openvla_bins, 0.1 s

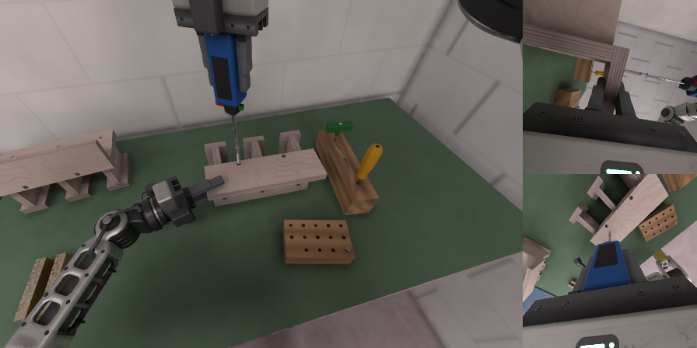R -50 -149 351, 0 65 76, 94 26 -23, 42. L -95 25 495, 86 -39 32, 0 -63 -77, 18. Base. Head 0 50. Camera 534, 0 -64 -77

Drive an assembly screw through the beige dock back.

127 128 129 128 128 128 74 128 128 128 128 128 128 0 128 128 128 128 128
